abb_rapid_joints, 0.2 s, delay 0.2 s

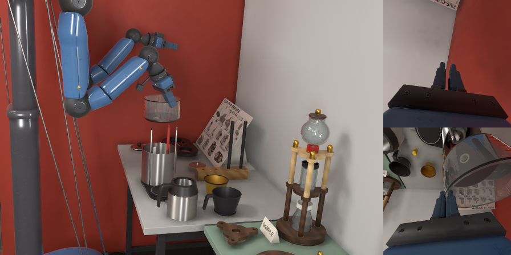R joints -9 -5 136 5 -101 -8, 452 -138 372, 48 16 -86, -32 95 -1, 6. L joints 15 0 137 0 -59 0, 560 341 548, 95 25 -21, -25 97 0, 13. Torso joints 845. Base. Camera 54 -1849 781, 26 92 -28, 96 -26 7
T_ROB_R: MoveAbsJ [-9.0,-5.0,135.8,4.6,-100.9,-7.8], vmax, fine, tool0;
T_ROB_R: g_MoveTo 5.7;
T_ROB_L: MoveAbsJ [14.6,-0.2,137.4,0.0,-59.2,-0.3], vmax, fine, tool0;
T_ROB_L: g_MoveTo 12.6;
Set_torso [845.0];
Set_base [0.0,0.0,0.0];

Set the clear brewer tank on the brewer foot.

T_ROB_R: MoveAbsJ [-10.1,-5.7,135.2,5.1,-99.7,-7.9], vmax, fine, tool0;
T_ROB_R: g_MoveTo 0.4;
T_ROB_L: MoveAbsJ [14.7,-0.3,137.6,0.1,-59.3,-0.3], vmax, fine, tool0;
